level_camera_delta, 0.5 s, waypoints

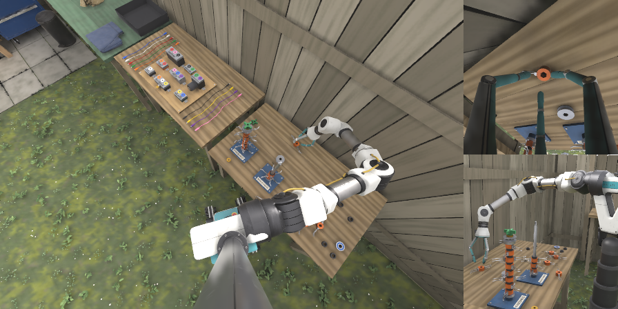R 460 1102 524, -20 97 14, -26 8 -96, 52, tips 0 -32 199, 28 16 199, -28 16 200. Base. Camera 1163, -1 93 36, 100 1 0

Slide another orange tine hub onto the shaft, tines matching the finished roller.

R499532499500502500499t500500500i500500500m501500500 B500500500
